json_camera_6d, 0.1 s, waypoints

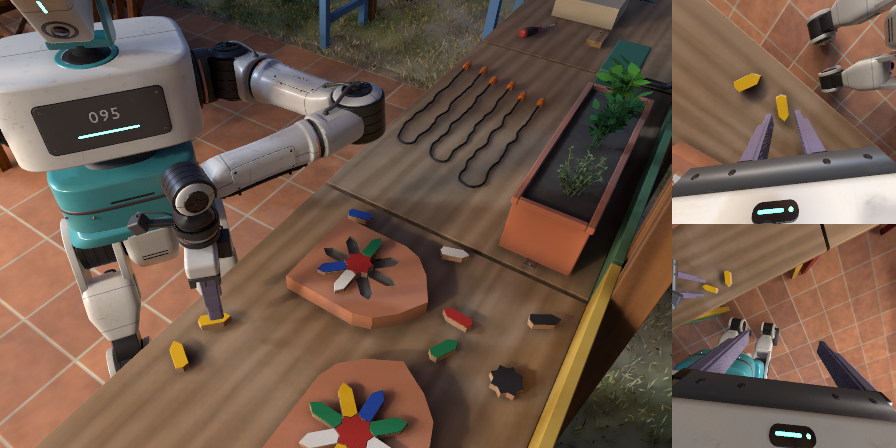R -539 -18 674, -1 72 70, -92 26 -29, 128. L -212 136 915, -2 72 70, -22 -68 70, 40. Base. Camera 1620, 1 -72 -70
{"right": {"position": [-0.539, -0.018, 0.674], "rotation": [0.390, 0.646, -0.656, -0.921, 0.263, -0.287], "gripper": 0.128}, "left": {"position": [-0.212, 0.136, 0.915], "rotation": [-0.975, 0.144, -0.170, -0.222, -0.681, 0.698], "gripper": 0.040}, "base": [0.000, 0.000, 0.000]}

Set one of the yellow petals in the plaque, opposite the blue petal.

{"right": {"position": [-0.538, -0.018, 0.673], "rotation": [0.390, 0.646, -0.656, -0.921, 0.263, -0.287], "gripper": 0.128}, "left": {"position": [-0.213, 0.162, 0.937], "rotation": [-0.975, 0.146, -0.166, -0.221, -0.679, 0.701], "gripper": 0.040}, "base": [0.000, 0.000, 0.000]}
